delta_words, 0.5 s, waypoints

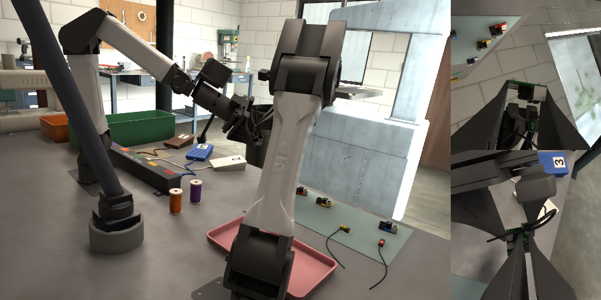R 108 184 813, -50 70 51, 22 -47 85, 8. L 90 229 827, 89 46 4, 21 -48 85, 37. Camera 367, 2 31 95, 100 -8 0

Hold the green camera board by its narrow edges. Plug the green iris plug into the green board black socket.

R right 2 down 9 away 4 tipaway 0 close 8 L away 1 tipaway 0 close 10
